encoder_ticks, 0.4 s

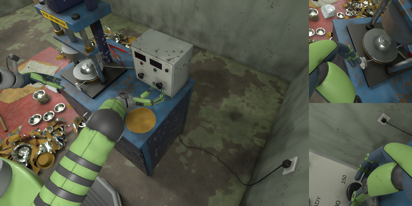R joints -11 78 14 80 46 -91 57, 827 -55 777, 100 1 0, 1 -98 -18, 46, tips 15 10 146, 23 71 144, 6 71 144. L joints -17 -2 -12 147 83 -30 6, 498 251 905, 59 -45 -67, -19 -89 42, 118, tips 15 27 141, 23 -110 144, 6 -110 144. Torso joints 342. Camera 373 -425 1459, 43 38 -82, 61 -79 -5
1919,2939,2205,2957,2574,1013,2693,46,15,10,146,23,71,144,6,71,144,1856,2023,1914,3719,2994,1710,2114,118,15,27,141,23,-110,144,6,-110,144,342

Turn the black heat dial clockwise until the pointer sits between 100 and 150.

1919,2947,2202,2937,2570,1022,2686,22,15,22,147,23,63,143,6,65,143,1856,2024,1914,3718,2994,1711,2113,118,15,27,141,23,-110,144,6,-110,144,342
